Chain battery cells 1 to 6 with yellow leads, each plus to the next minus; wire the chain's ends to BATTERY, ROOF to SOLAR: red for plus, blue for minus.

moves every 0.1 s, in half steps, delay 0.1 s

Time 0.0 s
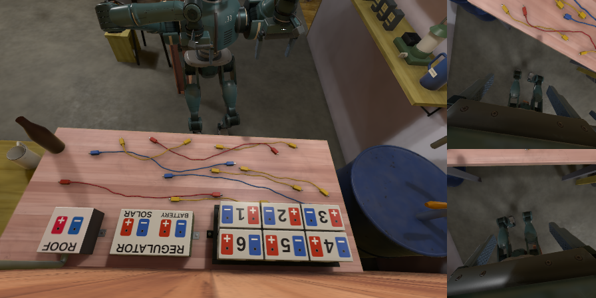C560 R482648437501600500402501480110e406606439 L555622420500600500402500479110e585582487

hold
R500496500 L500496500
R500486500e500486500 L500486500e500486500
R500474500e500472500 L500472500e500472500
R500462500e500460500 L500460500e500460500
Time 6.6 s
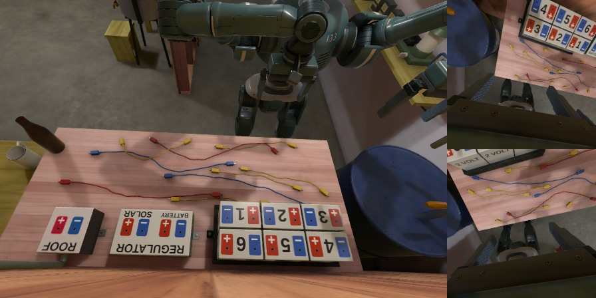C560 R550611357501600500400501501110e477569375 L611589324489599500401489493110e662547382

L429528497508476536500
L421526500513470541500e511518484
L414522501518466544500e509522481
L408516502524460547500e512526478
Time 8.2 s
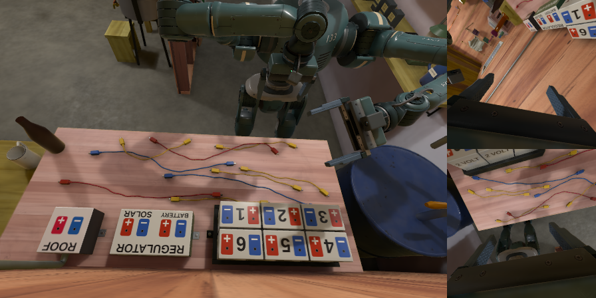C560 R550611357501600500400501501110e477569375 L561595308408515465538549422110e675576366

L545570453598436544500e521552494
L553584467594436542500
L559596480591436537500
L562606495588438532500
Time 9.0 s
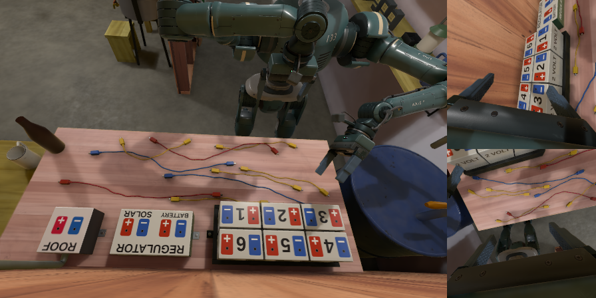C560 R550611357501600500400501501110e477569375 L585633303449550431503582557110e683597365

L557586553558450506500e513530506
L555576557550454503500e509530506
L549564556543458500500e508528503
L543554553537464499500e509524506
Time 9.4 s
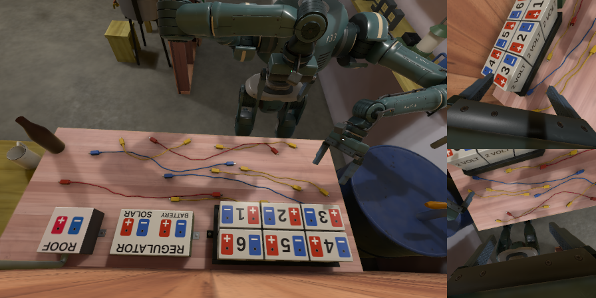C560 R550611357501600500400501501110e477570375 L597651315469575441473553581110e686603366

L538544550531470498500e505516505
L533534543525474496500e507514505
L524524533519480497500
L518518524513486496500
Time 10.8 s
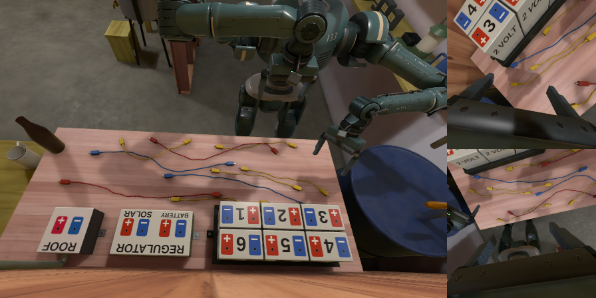C560 R551611357503600502400503503110e477570375 L606661327485588456452533581110e687608368

R534508516513516484500e499498504
R539506519516520481500e497500504
R545506520518526477500e498502502
R551504523523530476500e496502501
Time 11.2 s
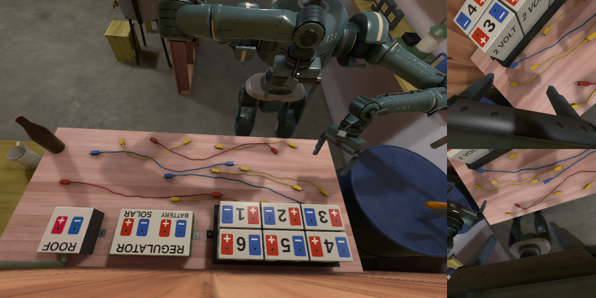C560 R558613361515598510402513516110e477569375 L606662327485588456452533581110e687608368

R555500524527534472500e496506499
R561494523532538471500e496504499
R563488520538544470500e498502502
R567482514542550471500e498502502
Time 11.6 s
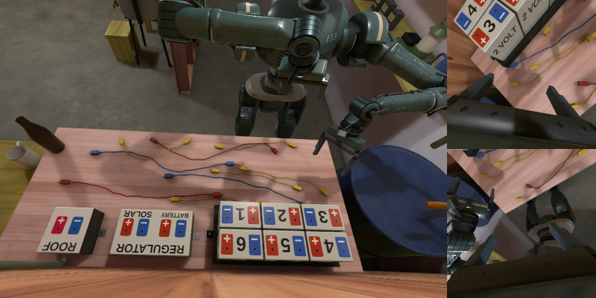C560 R569613366537590522413525543110e476570375 L606661327485588456452533581110e687608368

R568474508546554470500e496504501
R567468500552558471500e496504501
R565464488558564470500e496506501
R562462473564568471500e496506501
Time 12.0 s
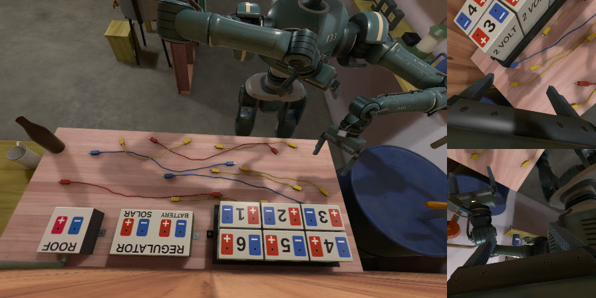C560 R584608368564571530443518580110e476570375 L606661327485588456452533581110e687608368

R555460455568570472500e496506499
R546462439572572472500e496506499
R533468421576576471500e494504501
R517478406581580470500e493504503
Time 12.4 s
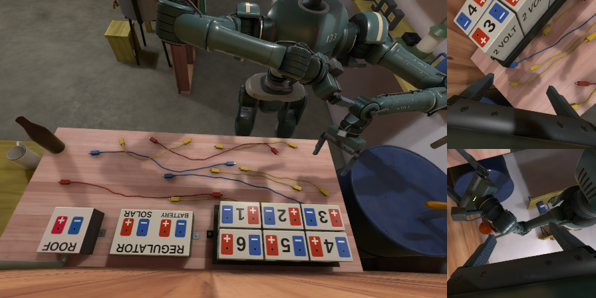C560 R596600359589542518491478597110e475571375 L606661327485588456452533581110e687608368

R500490390583582470500
R481506381583582470500 L500500500
R461524377583586470500
R439542377583590470500
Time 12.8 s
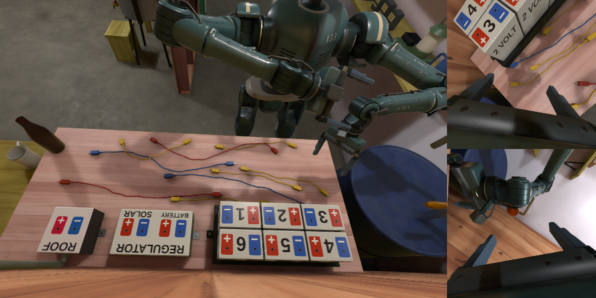C560 R596597337595523480530425559110e474572375 L606661327485588456452533581110e687608368

R420560384579592470500
R403578395572592472500e498504498
R392596413560590481500e505502495
R392608434547584496500e513506484
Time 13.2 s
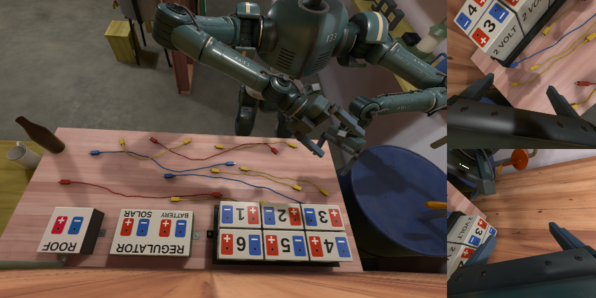C560 R580610312572530437526405485110e473574375 L606661327485588456452533581110e687608368

R397620453536574513500e521514473
R404624470527562531500e533518463
R412622490520550544500e538526458
R417612507521540555500e542530457
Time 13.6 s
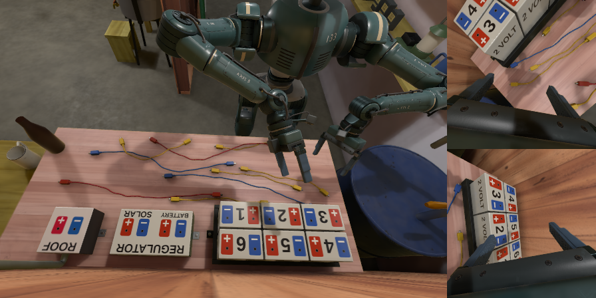C560 R558635301528553420512415448110e477577370 L606661327485588456452533581110e687608368

R423602522522534557500e546532458
R427588533522528559500e548536460
R429574544522526559500e541538465
R429560552524524557500e538536470
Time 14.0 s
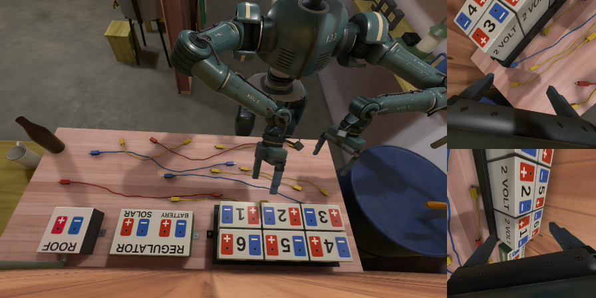C560 R541656305482567427528433431110e486584362 L606661327485588456452533581110e687608368

R426544560529526554500e531532477
R416526568534534547500e517524487
R414508568536538535500e500508498
R424496561533538518500e482494509
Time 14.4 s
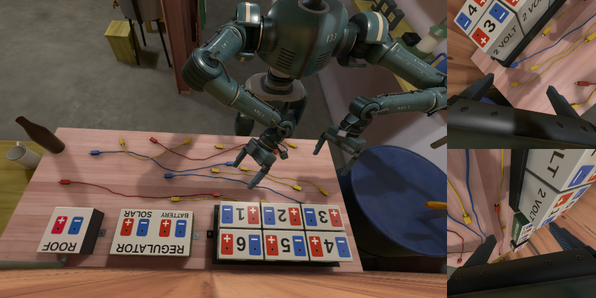C560 R525666317444565449533461414110e492590357 L606661327485588456452533581110e687608368

R435486553527538507500e475490514
R449486548524534500500e470486517
R462486542521530498500e475488516
R471486537517526495500e475490516
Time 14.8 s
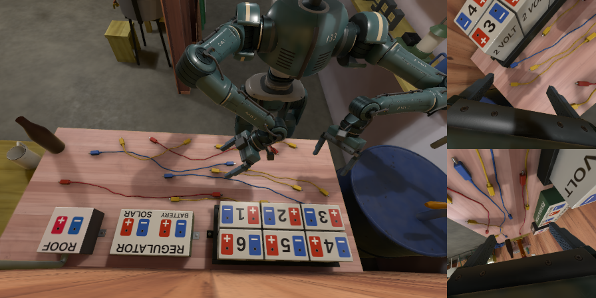C560 R511664329429567481511484402110e488589360 L606661327485588456452533581110e687608368

R478486533515522495500e479490514
R482488529513520494500e481492513
R487492524511516496500e486496510
R491492517509512498500e488496508
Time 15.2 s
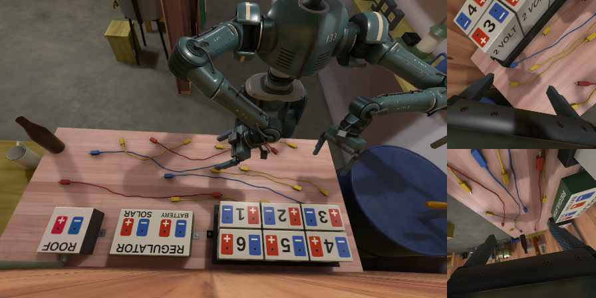C560 R505662337430571501493495400110e483587363 L606661327485588456452533581110e687608368

R494494511504508499500e495494505
R497496508502504498500e497496504
Re498500502
hold
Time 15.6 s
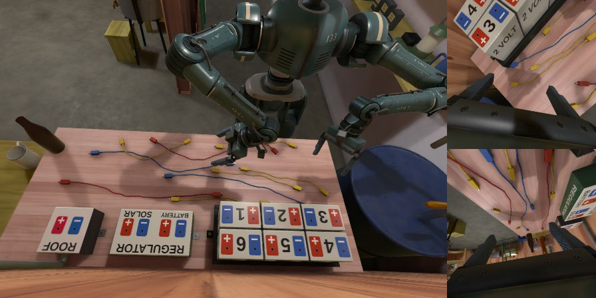C560 R504660339431572509487500401110e481586364 L606661327485588456452533581110e687608368

hold
hold
R500510498500500500460 L500508500502500500460
R500524498500500502460 L500518500502500500460
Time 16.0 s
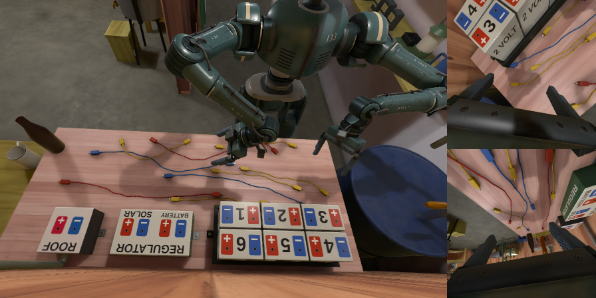C560 R504660339431572509487500401110e481586364 L606661327485588456452533581110e687608368

R500546498501500504460 L500534498500500500460
R500566498501500506460 L500550498500500500460
R500584498501500506460 L498562498500500500460
R498594498501500506460 L498570498500500500460
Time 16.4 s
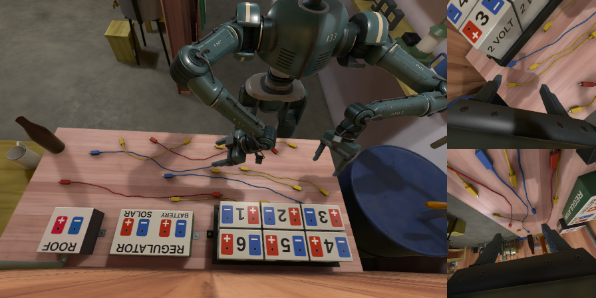C560 R504672339429570509487500401077e484591361 L606670327485589456452532582075e687612368

R498596498501500508460e539560475 L498572498
R500592498499500508500e541558477 L500572498498500502500
R500578498499500506500 L500568498
R500562500 L500560500
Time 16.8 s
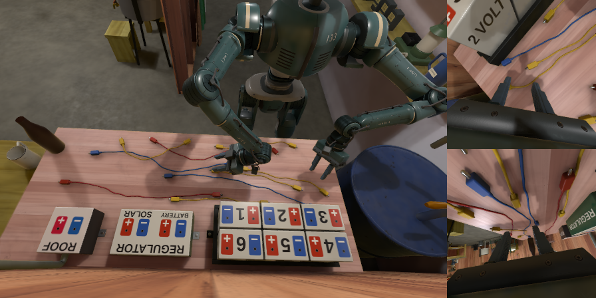C560 R504691339425565510486500401041e491604356 L606685327485588456452533582040e686619368

R500538500500498502500 L500542500
R500520500 L500528500
R500508500500500500500
L500504500
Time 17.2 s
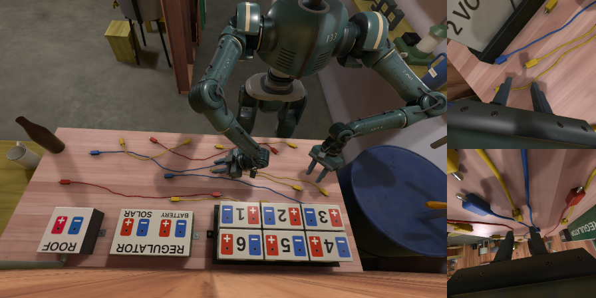C560 R504699339424564509487499401033e495611355 L606694327485588455452533582040e685625369

hold
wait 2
R500510500500498498500
R502522500500496498500e500522502
R500532500500496500500e497536506
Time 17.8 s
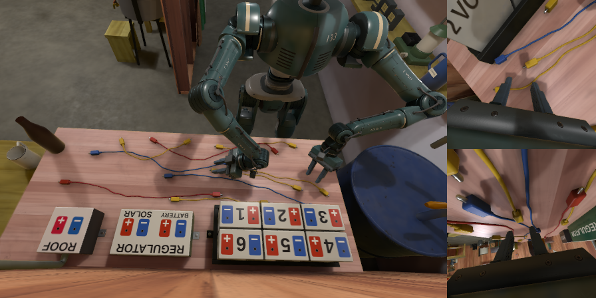C560 R504700339424565509487500401033e495612355 L606694326485588455452533582040e684625369

R500532500e501534504
R500522500
R500512498
hold
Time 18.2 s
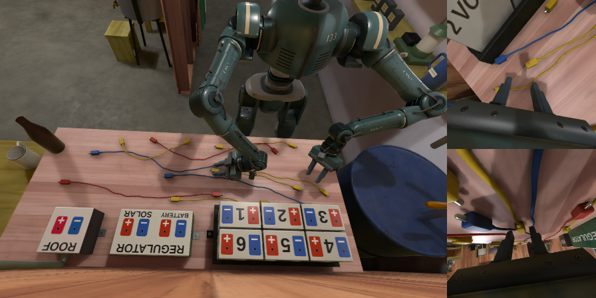C560 R504706339424565508489500401033e495618356 L606694326485588455452533582040e684625369

hold
R500500500500500500467
hold
hold
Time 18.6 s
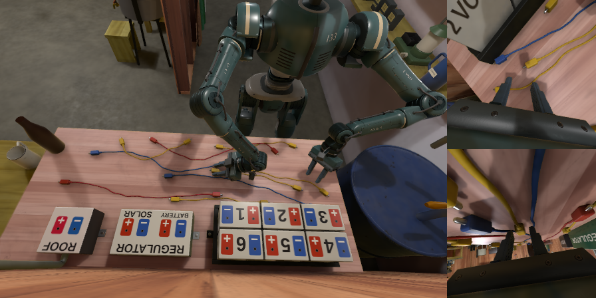C560 R504706339424565508489500401029e495618356 L606694326485588455452533582040e684625369

hold
hold
hold
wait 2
R504494501499500496500
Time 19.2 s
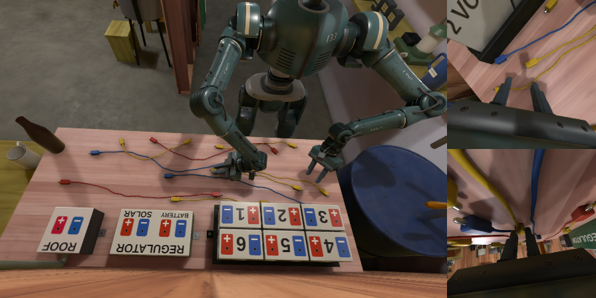C560 R504706339424565508489500401016e495618356 L606694326485588455452533582040e684625369

R508488499498502491500 L500498500
R515480497495504485500 L500496502
R519474495491506480500 L498496502502500500500
R525468494489508474500 L497498504
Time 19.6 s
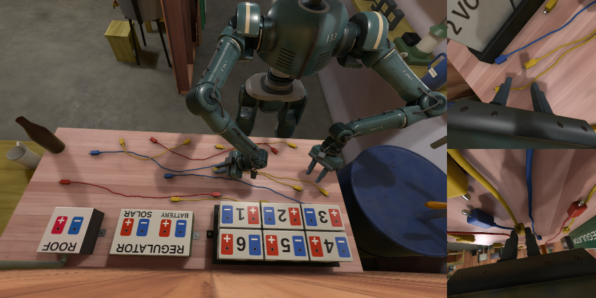C560 R506703338430571507487498401016e492616356 L606693327484588456452533582040e684625369

R531464496487510469500 L497502504
R536462494486510467500 L499506504
R538464493486510467500 L500506502
R538466493488510467500 L500504500
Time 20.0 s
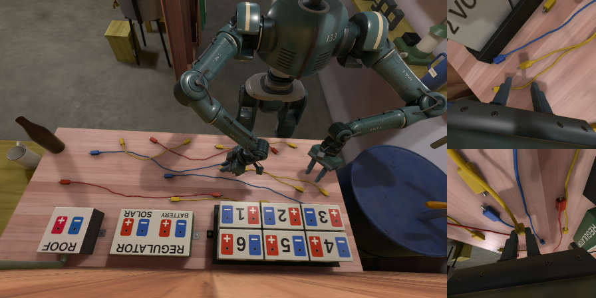C560 R513696337448585504479492402016e483609360 L606694327484589456452532582040e684625369

R538466493488510467500
R538466493488510467500
R538466493488510467500
R538468493488508467500e467484526
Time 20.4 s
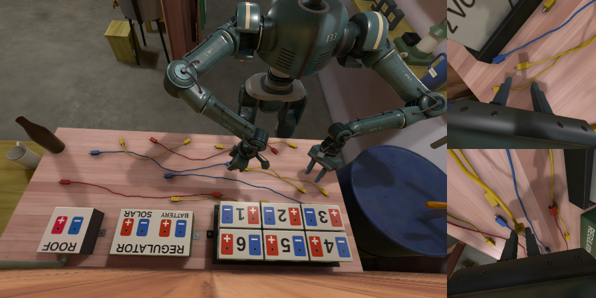C560 R521688336470595499470489405016e475605365 L606694327484589456452532582040e684625369

R538470493486508467500 Le501492496
R540468491486510467500 L500500500
R540468493488510467500
R542468491488508467500
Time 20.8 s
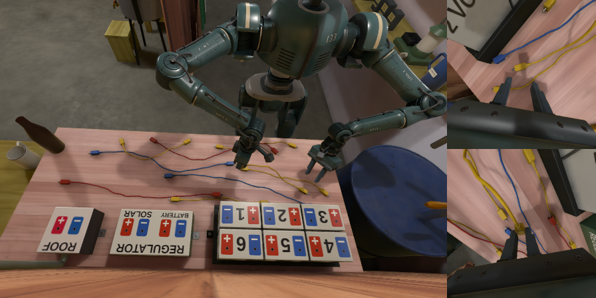C560 R529681334494599490461488409016e469603371 L606694327484589456452532582040e684624368

R542470491486508467500
R540470493486510467500
R540470493488510467500
R540470491488510467500
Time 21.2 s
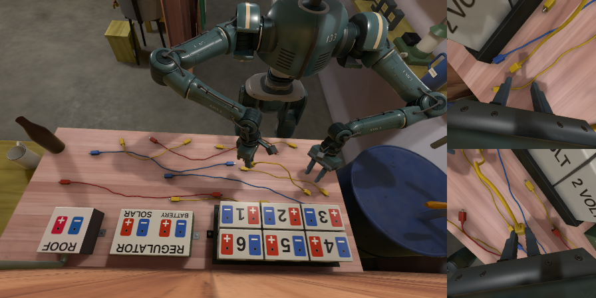C560 R538675332516597480452490413016e463604376 L606694327484589456452532582040e684624368

R540470491486508467500
R540470493486508467500
R542470493488508467500
R538472493489508470500e492508513
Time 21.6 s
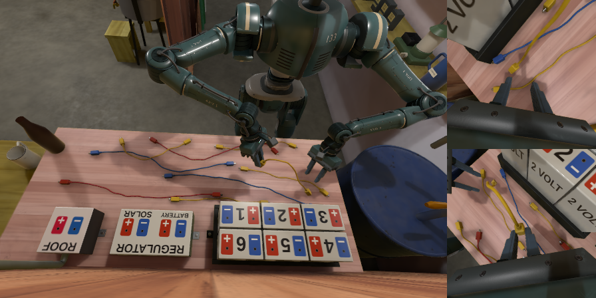C560 R547668331537588470444495417016e460606380 L606694327484589456452532582040e684624368

R532476492489508474500e492502511
R523482496491506480500e494506509
R516486499494504487500e497508506
R509494498497502493500
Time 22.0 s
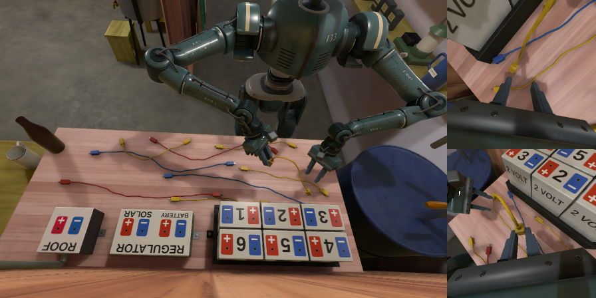C560 R553664330550578462440499420016e458608383 L606694327484588456452532582040e684624368

R502498498
hold
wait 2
L501502496500504498500
L502504490503508496500
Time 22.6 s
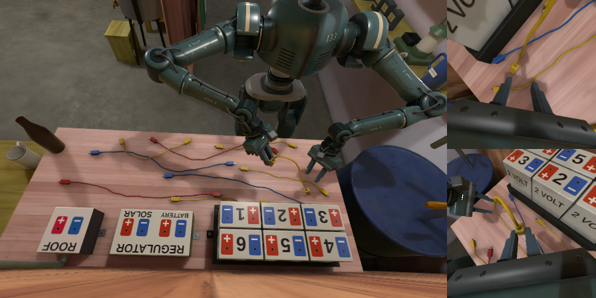C560 R554663329551577461439500421016e458608383 L606694327484589456452532582040e684624368

L501508482503512492500
L503512474503518486500
L501516470503522482500
L500520467503524482500
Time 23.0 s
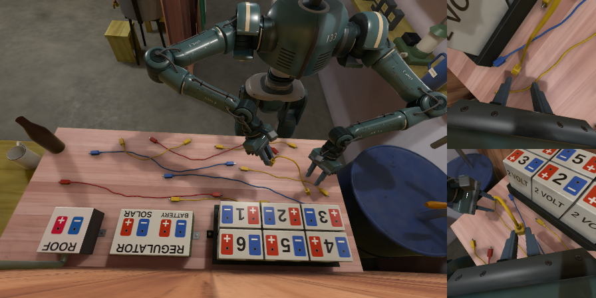C560 R554663329551577461439500421016e458608383 L606696324486590459462533586040e682623366

L496526469503522484500
L495528473503518486500
L494528479502512490500
L493528484501508494460
